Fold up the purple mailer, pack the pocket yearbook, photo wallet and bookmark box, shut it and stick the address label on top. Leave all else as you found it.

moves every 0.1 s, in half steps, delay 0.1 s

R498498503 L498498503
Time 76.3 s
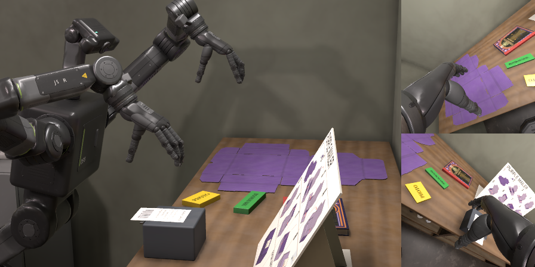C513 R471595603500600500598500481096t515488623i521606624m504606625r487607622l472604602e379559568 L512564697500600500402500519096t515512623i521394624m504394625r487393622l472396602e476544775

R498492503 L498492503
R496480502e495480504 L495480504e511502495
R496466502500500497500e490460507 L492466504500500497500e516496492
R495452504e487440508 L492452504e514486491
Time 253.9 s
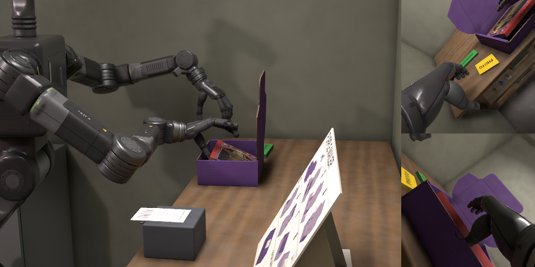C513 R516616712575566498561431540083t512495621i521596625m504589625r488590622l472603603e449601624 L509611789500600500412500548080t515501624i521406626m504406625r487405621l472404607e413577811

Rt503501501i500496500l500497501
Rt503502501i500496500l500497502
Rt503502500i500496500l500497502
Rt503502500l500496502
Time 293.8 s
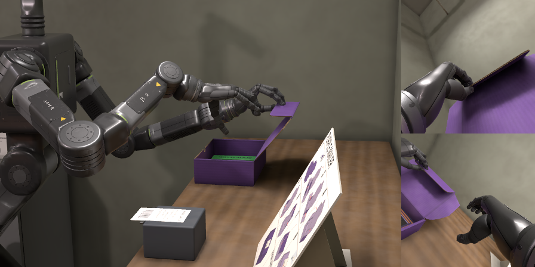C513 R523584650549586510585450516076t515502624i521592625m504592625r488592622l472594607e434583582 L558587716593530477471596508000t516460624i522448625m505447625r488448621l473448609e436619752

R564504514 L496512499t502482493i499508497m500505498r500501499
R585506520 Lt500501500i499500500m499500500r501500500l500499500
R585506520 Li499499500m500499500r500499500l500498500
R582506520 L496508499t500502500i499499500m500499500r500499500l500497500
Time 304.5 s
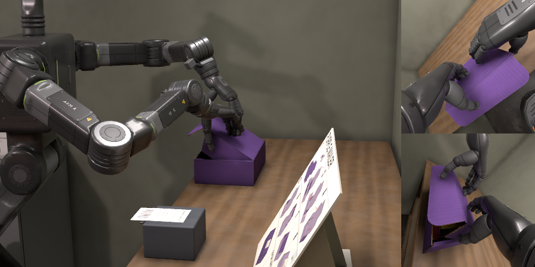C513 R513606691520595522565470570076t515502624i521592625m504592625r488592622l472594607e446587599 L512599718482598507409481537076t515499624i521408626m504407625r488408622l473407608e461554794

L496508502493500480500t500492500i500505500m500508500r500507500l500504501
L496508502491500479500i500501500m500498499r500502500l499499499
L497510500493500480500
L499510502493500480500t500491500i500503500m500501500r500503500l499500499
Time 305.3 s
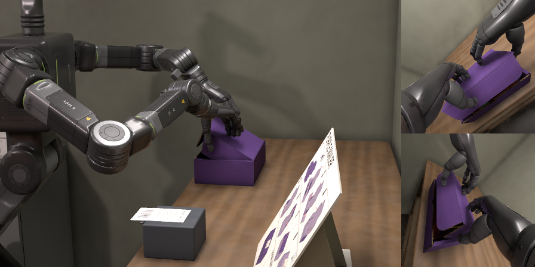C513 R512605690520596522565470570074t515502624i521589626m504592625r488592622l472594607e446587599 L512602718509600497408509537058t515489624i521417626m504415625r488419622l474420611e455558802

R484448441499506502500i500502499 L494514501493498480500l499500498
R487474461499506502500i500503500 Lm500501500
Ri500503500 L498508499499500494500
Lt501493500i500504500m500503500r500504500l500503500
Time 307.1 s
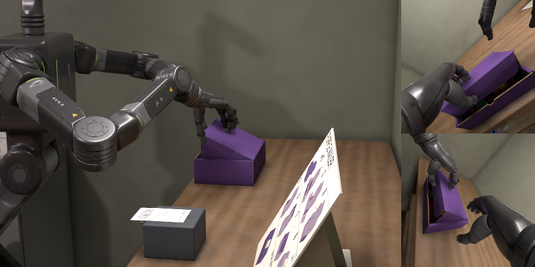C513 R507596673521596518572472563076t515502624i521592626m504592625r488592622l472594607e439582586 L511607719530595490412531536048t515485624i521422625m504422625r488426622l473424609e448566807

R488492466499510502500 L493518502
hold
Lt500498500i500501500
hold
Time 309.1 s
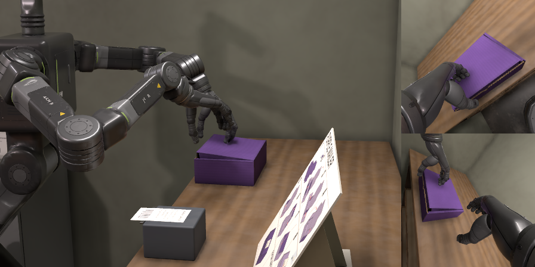C513 R504594663521597515578474557076t515502624i521592626m504592625r488592622l472594607e434580580 L508612722487599505407486534068t515494625i521413625m504410625r488412622l473410609e457560799

hold
Lm500502501
Lm500503500
Lm500504500
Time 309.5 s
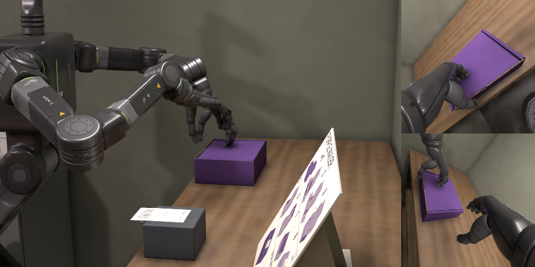C513 R504594663521597515578474557076t515502624i521592626m504592625r488592622l472594607e434580580 L508614722484599506407483534067t515494625i521413625m504410625r488412622l473410609e457561798

hold
Lm500504501
L497484500t500496499i500506500m500506500r500505500l500508501
L498450503500502500500t500491499i500512500m500510500r500511500l500513501
L507434510498510499500t500489500i500513500m500512500r500511500l500513500
L518452526497526498500t500488500i500510500m500512500r500511500l500509500
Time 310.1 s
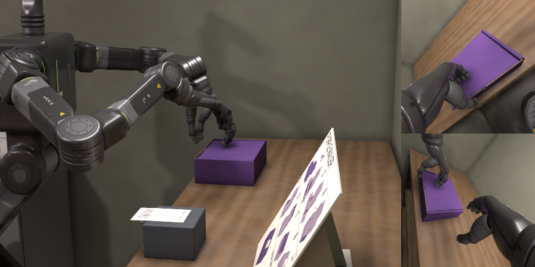C513 R504594664521597515578474557076t515502624i521592626m504592625r488592622l472594607e434580580 L508611722484598506408483534057t515490624i521418625m504417625r488417622l473417610e457560799

L526476539495536496500i500505500m500505500r500506500l500504500
L528486543495542496500t500497500i500503500m500504500r500504500e477494528
L528488543495542496500t500498500e481496523
L529488541495542496500t500497500i500503500m500503500e484498518
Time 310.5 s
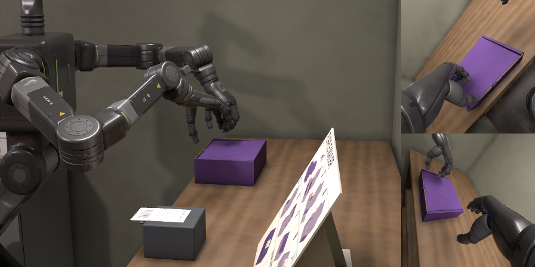C513 R504594664521597515578474557076t515502624i521592626m504592625r488592622l472594607e433580580 L512604728487599507417485553036t515479624i521428625m504427625r488427622l473426609e454557803

L528488540494540498500t500499500i500500501m500501500e489502512
L528486540494542495500i500499500
L529488541494542495500i500499500
L528488543495542496500
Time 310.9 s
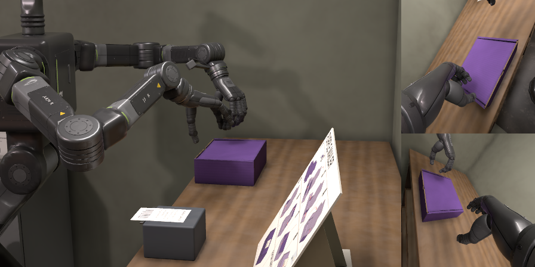C513 R504594664521597515578474557076t515502624i521592626m504592625r488592622l472594607e433580580 L518602736491599506435489575033t515478624i521429626m504429625r488428622l473426609e452557806

L528488540495542496500
L528488540495542496500
L528488540495542496500
L527486542496542495500
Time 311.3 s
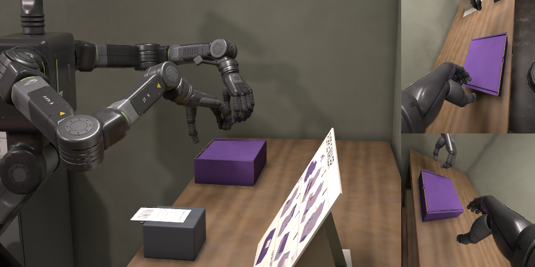C513 R504594664521597515578474557076t515502624i521592626m504592625r488592622l472594607e433580580 L525600744494600504458494591034t515478624i521429625m504429625r488428622l473426609e453558804

L527486542496542495500
L528488540498540496500
L529488541497540498500
L529488541495542496500
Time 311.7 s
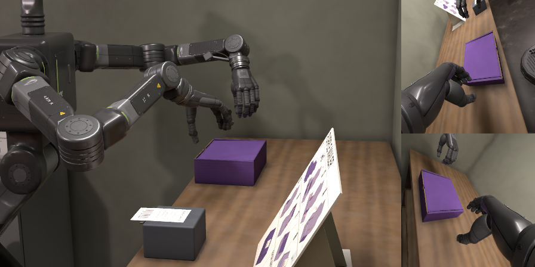C513 R504594664521597515578474557076t515502624i521592626m504592625r488592622l472594607e433580580 L531598753498600502485498599034t515478624i521429625m504429625r488428622l473426609e458558798

L522488531495534496500
L509494514
L499496504501506498500
hold
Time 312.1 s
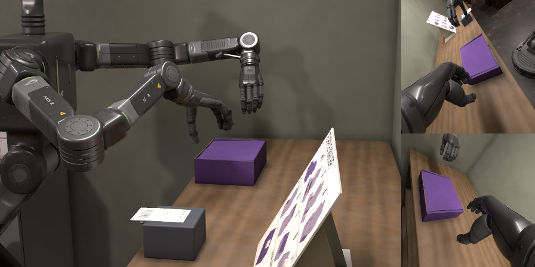C513 R504594664521597515578474557076t515502624i521592626m504592625r488592622l472594607e433580580 L535597758500600499507501600034t515478624i521429625m504429625r488428622l473426609e465555787

hold
hold
B498496499
B495488497
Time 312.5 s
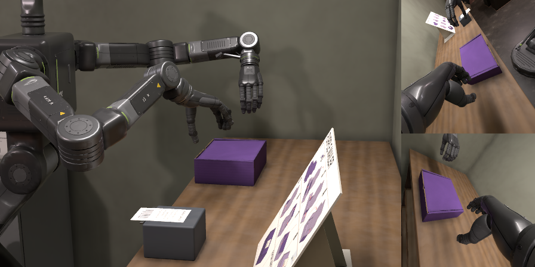C513 R504594664521597515578474557076t515502624i521592626m504592625r488592622l472594607e433580580 L535596759500600499508501600034t515478624i521429625m504429625r488428622l473426609e465555787

B492479495
B489470494
B485462492
B482455490
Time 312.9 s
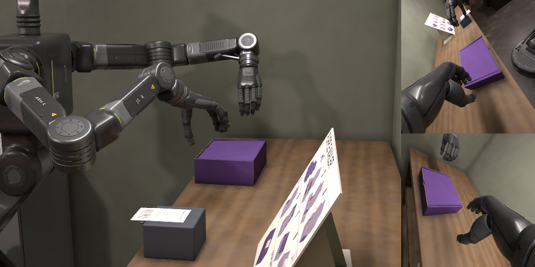C513 R500594655521597514579474556076t515502624i521592626m504592625r488592622l472594607e428579572 L533597750500600499509501600034t515478624i521429625m504429625r488428622l473426609e462555779

B479449488
B478444488
B476439487
B474435485
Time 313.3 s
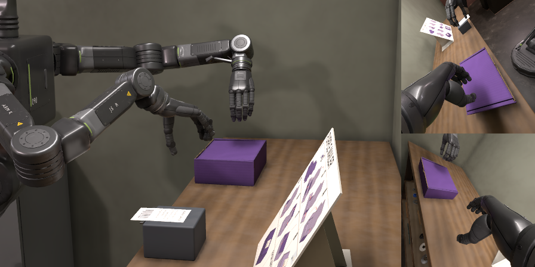C513 R489594632522597514580474554076t515502624i521592626m504592625r488592622l472594607e415580551 L525597725500600499512501599034t515478624i521429625m504429625r488428622l473426609e455555757

B472433484
B472432485
B473432485
B473434485
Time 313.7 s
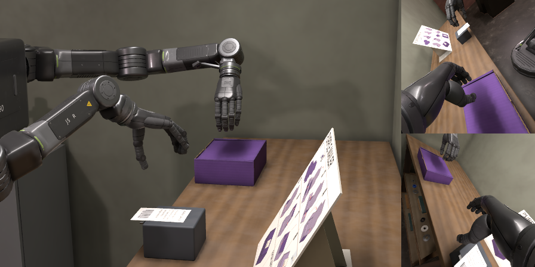C513 R473594600522597513583474550076t515502624i521592626m504592625r488592622l472594607e395580523 L512596692500600499516500599034t515478624i521429625m504429625r488428622l473426609e445555727

B474437486
B476440487
B478445488
B480450489
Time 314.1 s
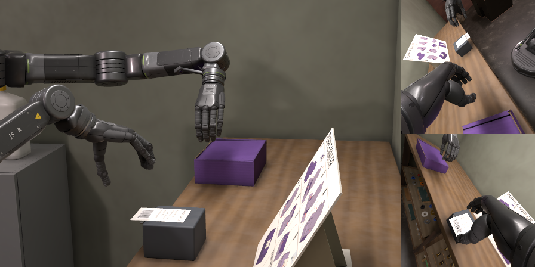C513 R456594571523597512585474547076t515502624i521592626m504592625r488592622l472594607e376580498 L499596661500600500520500598034t515478624i521429625m504429625r488428622l473426609e433555699

B483456490
B486464492
B489472493
L501500506 B492481496
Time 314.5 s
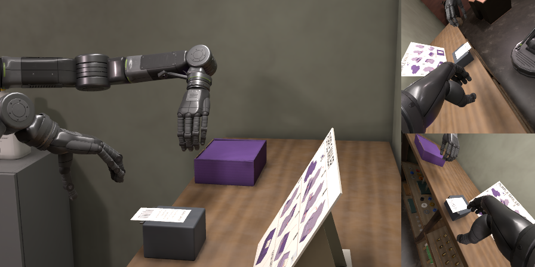C513 R443594551523597512586474544076t515502624i521592626m504592625r488592622l472594607e361580480 L489596639500600500523500597034t515478624i521429625m504429625r488428622l473426609e425555679

B496489497
hold
hold
hold
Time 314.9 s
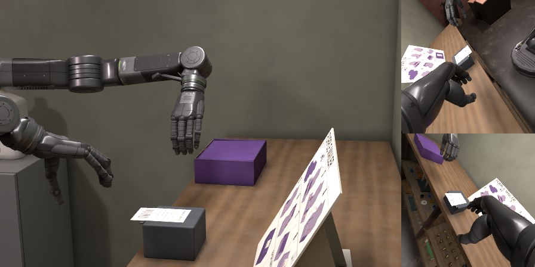C513 R440594545523597511586474543076t515502624i521592626m504592625r488592622l472594607e357580475 L487596633500600500524500597034t515478624i521429625m504429625r488428622l473426609e422555673

hold
hold
hold
hold
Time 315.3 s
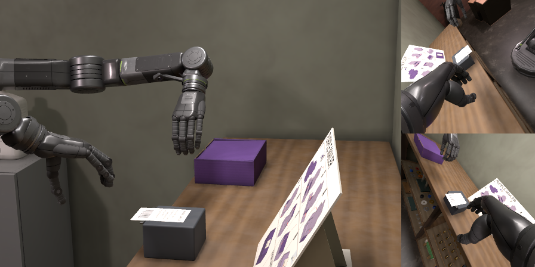C513 R440594546523597511586474543076t515502624i521592626m504592625r488592622l472594607e357580475 L487597634500600499524500597034t515478624i521429625m504429625r488428622l473426609e422555674

hold
hold
R495504524500512490500t500506500i500495500m500494500r500495500l500495502
R493510547503526480500t500512500i500489500m500489500r500489500l500490502
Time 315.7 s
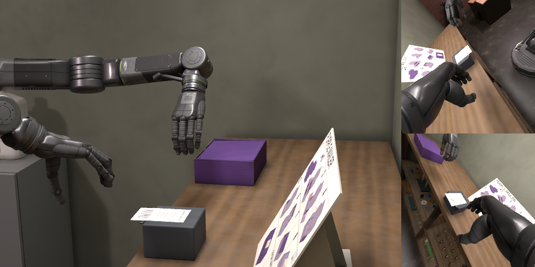C513 R440594545524597511586474543076t515502624i521592626m504592625r488592622l472594607e357580475 L487597634500600499524501597034t515478624i521429625m504429625r488428622l473426609e422555674

R491514563504532474500i500489500m500489500r500489500l500490501
R492512561503534472500t500510500i500496500m500498500r500495500l500495500
R494514562503534472500t499500500i500499500m500499500r500499500l500501500
R495514561503534472500t500503500i500497500m500498500r500499500l500499500
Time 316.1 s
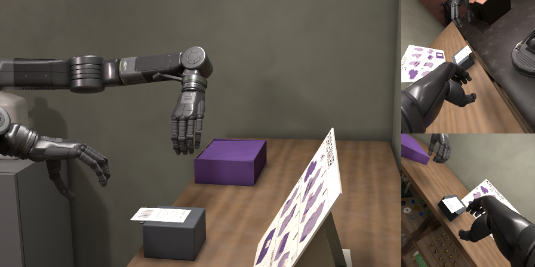C513 R440597557542591506588458523053t515514624i521582626m504583625r488582622l472584609e360590483 L487597634500600499524500597034t515478624i521429625m504429625r488428622l473426609e422555674

R494514562503532472500t501514498i500490499m500493499
R492514561503532472500t500502500i500499500m500499500
R492514561503534472500t500497500m500501500
R494514560503534472500m500502501e514548597
